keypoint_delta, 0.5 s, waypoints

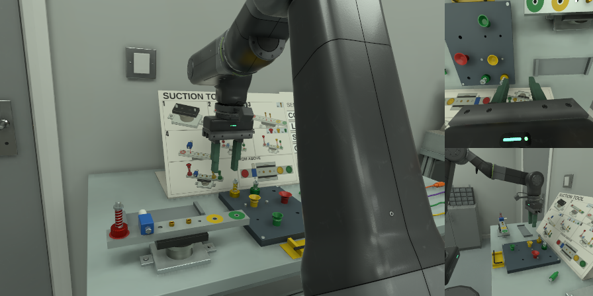R 24 250 674, -1 100 -1, -90 -1 -44, 42. Base. Camera 364, 2 29 96, 100 -7 0

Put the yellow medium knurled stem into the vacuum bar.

R533526542484499524518501482 B500500501
